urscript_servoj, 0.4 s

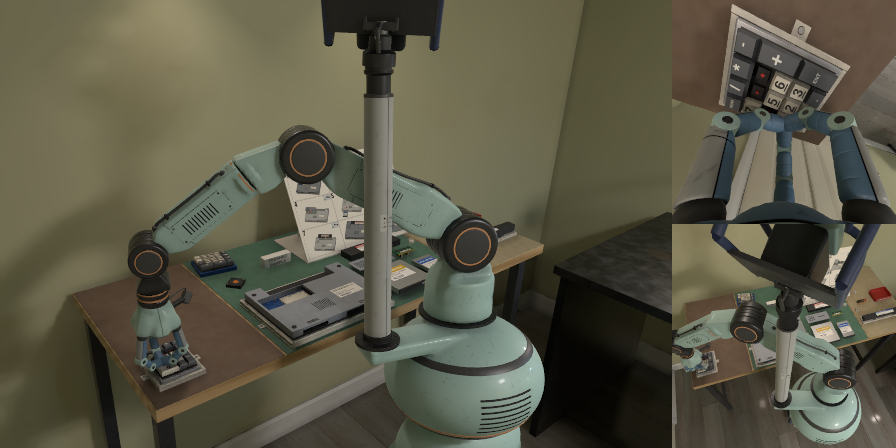R joints -82 53 73 -9 53 -104, 64 618 885, 0 0 -100, -98 -21 0, 0, tips 0 -6 132, 6 3 132, -5 3 132. Torso joints 283. Base. Camera -958 622 1617, 86 -32 -39, -33 -94 3
servoj([-1.4335, 0.9331, 1.2709, -0.1622, 0.9256, -1.8223])
rq_move(255)
set_thumb([0.000, -0.006, 0.132])
set_index([0.006, 0.003, 0.132])
set_middle([-0.005, 0.003, 0.132])
set_torso([0.283])
set_base([0.000, 0.000, 0.0000])

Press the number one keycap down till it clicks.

servoj([-1.4310, 0.9592, 1.2616, -0.1647, 0.9114, -1.8220])
rq_move(235)
set_thumb([0.000, 0.008, 0.120])
set_index([-0.014, -0.008, 0.113])
set_middle([0.015, -0.008, 0.112])
